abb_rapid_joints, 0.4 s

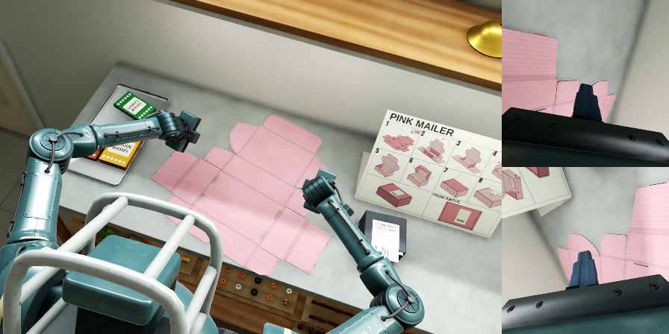R joints 67 42 -75 93 44 -71 -30, 607 -225 134, 57 -7 -82, -82 10 -57, 0. L joints 89 29 -113 68 75 -38 -52, 679 182 103, 56 -13 -82, 79 -20 58, 0. Torso joints 422. Base. Camera -66 -159 1186, 54 11 -84, 31 -95 7
T_ROB_R: MoveAbsJ [67.4,42.1,-74.8,92.9,43.8,-71.3,-29.7], vmax, fine, tool0;
T_ROB_R: g_MoveTo 0.0;
T_ROB_L: MoveAbsJ [88.7,29.2,-112.9,68.2,74.9,-37.5,-51.6], vmax, fine, tool0;
T_ROB_L: g_MoveTo 0.0;
Set_torso [422.4];
Set_base [0.0,0.0,0.0];

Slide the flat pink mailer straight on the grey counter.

T_ROB_R: MoveAbsJ [65.3,41.8,-74.5,91.0,49.2,-77.3,-26.3], vmax, fine, tool0;
Set_base [-0.1,0.0,0.0];
